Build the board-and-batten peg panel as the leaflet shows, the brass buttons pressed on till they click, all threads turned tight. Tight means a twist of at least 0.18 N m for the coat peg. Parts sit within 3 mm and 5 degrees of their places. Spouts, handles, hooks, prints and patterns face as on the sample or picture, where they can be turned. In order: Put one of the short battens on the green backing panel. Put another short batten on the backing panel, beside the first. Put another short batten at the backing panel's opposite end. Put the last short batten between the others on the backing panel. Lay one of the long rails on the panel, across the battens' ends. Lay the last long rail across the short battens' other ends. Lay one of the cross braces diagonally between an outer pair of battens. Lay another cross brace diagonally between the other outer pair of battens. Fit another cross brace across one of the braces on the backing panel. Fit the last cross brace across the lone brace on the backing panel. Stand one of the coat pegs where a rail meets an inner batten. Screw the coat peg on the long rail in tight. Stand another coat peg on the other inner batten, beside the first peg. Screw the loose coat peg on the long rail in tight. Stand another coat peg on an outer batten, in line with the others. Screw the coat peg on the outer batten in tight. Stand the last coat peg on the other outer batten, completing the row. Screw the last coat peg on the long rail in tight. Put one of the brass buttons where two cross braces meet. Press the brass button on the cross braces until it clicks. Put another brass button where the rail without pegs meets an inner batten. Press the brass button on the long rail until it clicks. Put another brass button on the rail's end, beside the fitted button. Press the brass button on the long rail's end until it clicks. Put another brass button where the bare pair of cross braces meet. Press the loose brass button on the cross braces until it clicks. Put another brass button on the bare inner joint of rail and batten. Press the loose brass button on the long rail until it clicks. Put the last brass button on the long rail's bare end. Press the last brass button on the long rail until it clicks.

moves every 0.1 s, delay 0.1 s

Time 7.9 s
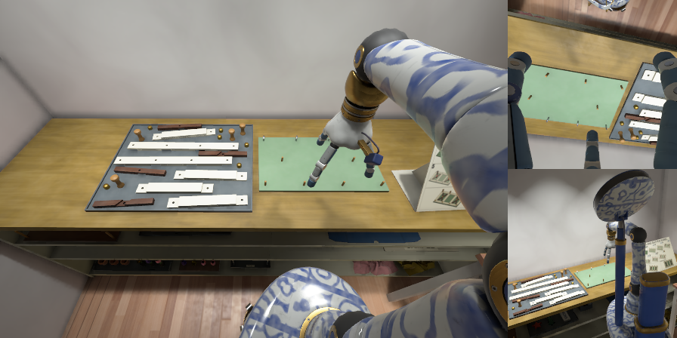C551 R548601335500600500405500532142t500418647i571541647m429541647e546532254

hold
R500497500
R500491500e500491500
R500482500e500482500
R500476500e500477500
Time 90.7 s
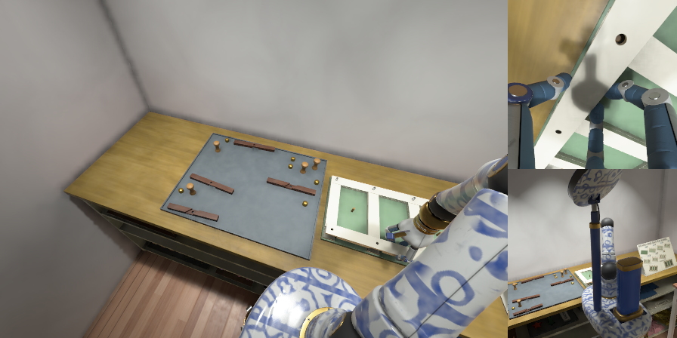C551 R620682313500600494532506595036t500465646i515515643m485515643e586553286

R499505500
R500506500
R500505500
R499505500
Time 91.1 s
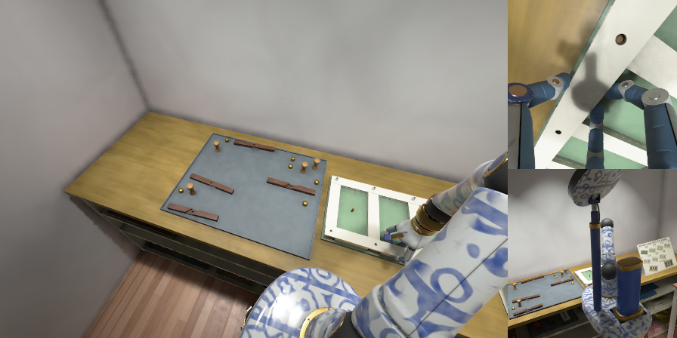C551 R620685313500600494532506595036t500465646i515515642m485515643e586554287

R499505500
R500504500
R501502499
R501502499
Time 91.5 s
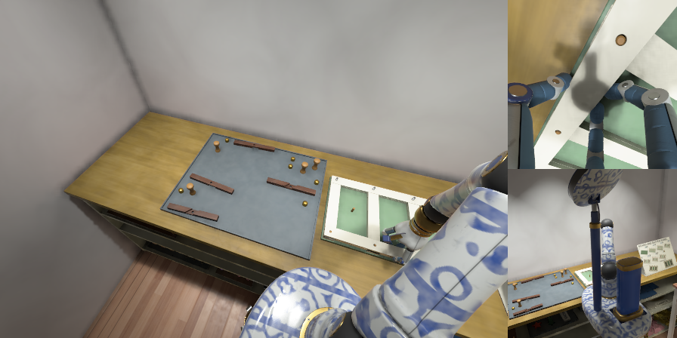C551 R620687313500600494532506595035t500465646i515516642m486515643e587555288

R500504500
R499505501
R500503500
hold
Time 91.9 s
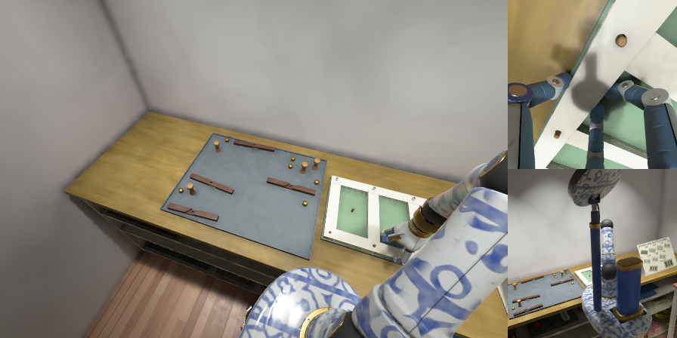C551 R620688313500600494532506595035t500465646i515516642m486515642e588556289

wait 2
Rt500511497i496494498m504494498
R500499500t500501500i499500500m501500500
Rt500499500i501500500m499500500
R500499500t500498500i502500500m498500500
Rt500498500i503500500m497500500
R499499500t500498500i503501500m497501500
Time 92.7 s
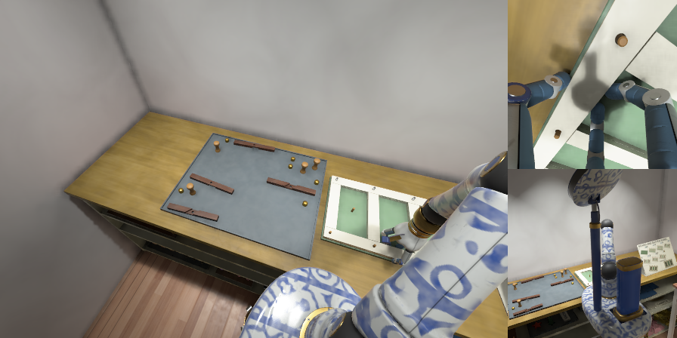C551 R620688313500600494532506595040t500462647i516517643m485517643e588556289

Rt500492500i516505502m484506502
R500497500t500493500i519505503m481505503
R500488500t500497500i515503503m484503503
R496478501t500504500i501497502m499496502
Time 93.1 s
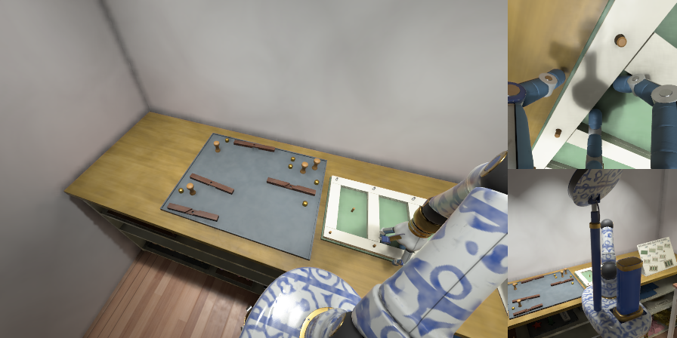C551 R620687313500600494532506595063t500456647i531521645m470521645e588556289

R483474503t500510500i492493501m508493501
R470474507t500512500
R459478509t500512500i496497500m504497500
R452483511500499500500t500506500i496498500m504498500
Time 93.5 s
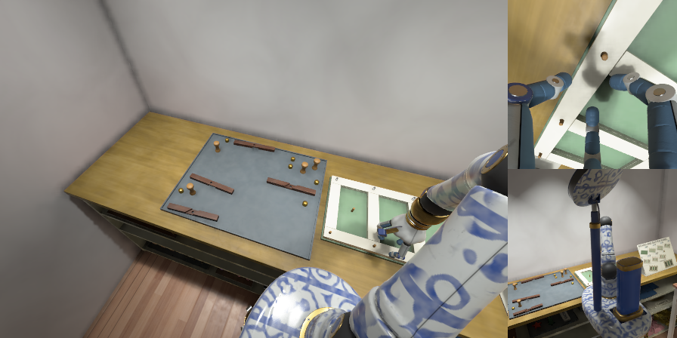C551 R613678314501600494532506595049t500464647i527516647m473516647e580549285

R449487511i499500500m501499500
R448490512501500501500t500504498i493496498m507496498
R448492512501500501500t500503500i499499500m501499500
R448494511t500505499i494496498m506497498
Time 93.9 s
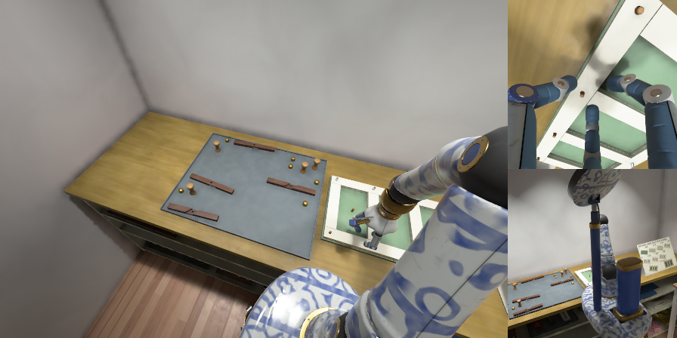C551 R592672319501600494531505595040t500471646i524514646m476514646e567543283

R446495511500499501500t500500501i501501501m498501501
R447496512
R447496512501499501500i503502501
R448497512
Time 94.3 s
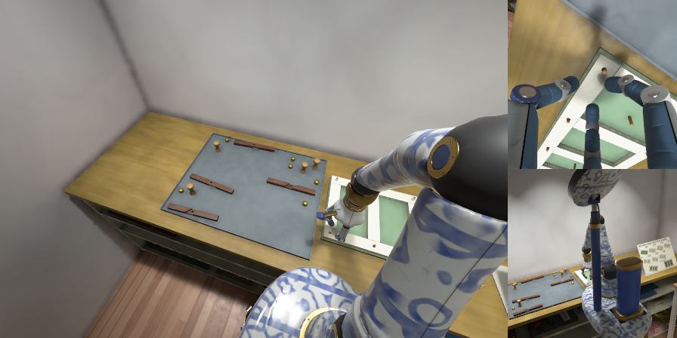C551 R570670323501600495531505595035t500474647i522513646m478513646e556540282

R447498511
R447498511501500501500
R446498512
R447499511
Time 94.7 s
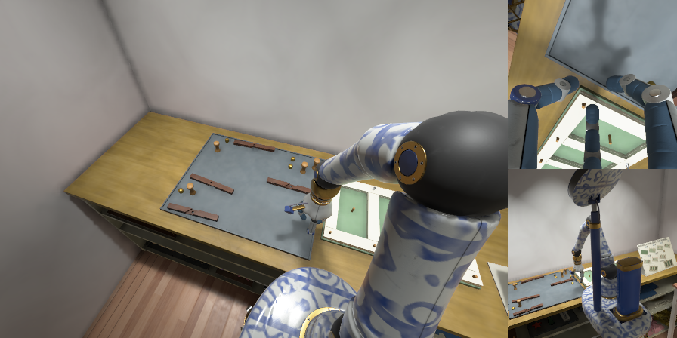C551 R544668329501600496530503595038t500473647i523514647m477513647e548540283

R447500511501499501500
R447500512
R448501511
R447501512501499501500e483509513
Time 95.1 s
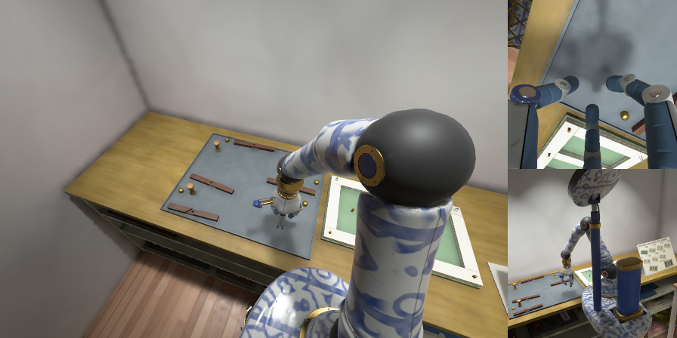C551 R522668334501600497529503596038t500473647i523514647m477513647e539542287

R447501511e482510513
R448501511e478512512
R447502511
R448503511501499501500
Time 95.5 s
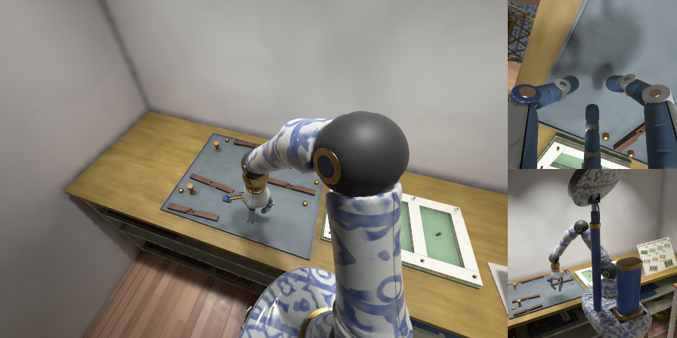C551 R499669338501600497528502596038t500473647i523514647m477513647e530547292

R448503511
R448503512
R448505512501500501500
R449506511
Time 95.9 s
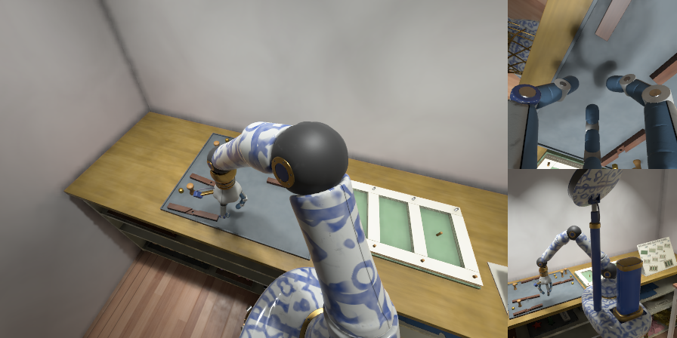C551 R476670343501600498528502596038t500473647i523514647m477513647e518554297

R450506510502499501500
R454508509
R467511507
R479514505
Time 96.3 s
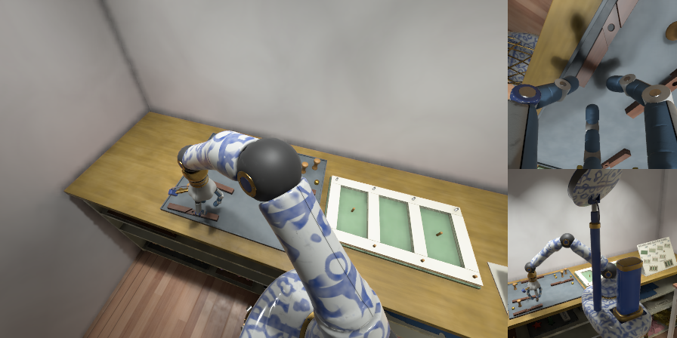C551 R456674347500600499527501596038t500473647i523514647m477513647e506565301

R491509503
R498503501
hold
hold
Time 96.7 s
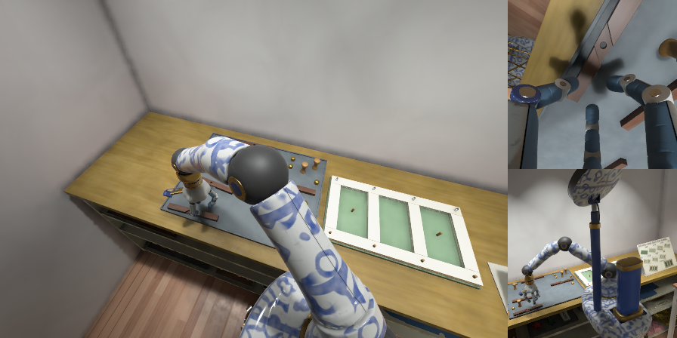C551 R452677348500600499527501596038t500473647i523514647m477513647e502570303

R501505500t500499500i501500500m499501500
R502511500500499501500
R501514500
R501515500
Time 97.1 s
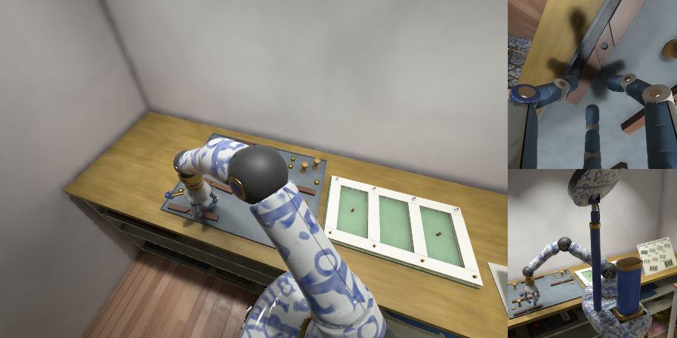C551 R453680348499600499526501597039t500473647i524514647m476514647e502570303

R501516499
R500516500
R500512500
R500508500t500503500i498499500m503498500
